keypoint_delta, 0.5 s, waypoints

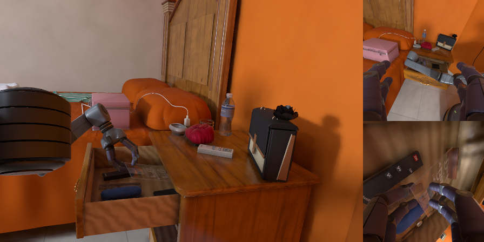R -198 471 994, 59 79 -17, 81 -58 8, 30, tips 22 -26 175, 22 23 175, -22 22 174, -22 -25 175. L -634 50 795, 83 38 41, 49 -12 -87, 151, tips 22 88 176, 22 -88 176, -22 -88 176, -22 88 176. Camera 552, 2 25 97, 100 -7 0

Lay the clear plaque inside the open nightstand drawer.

R467496511482508497498503498t500497501i500505502m500506502r500497501 L500500500
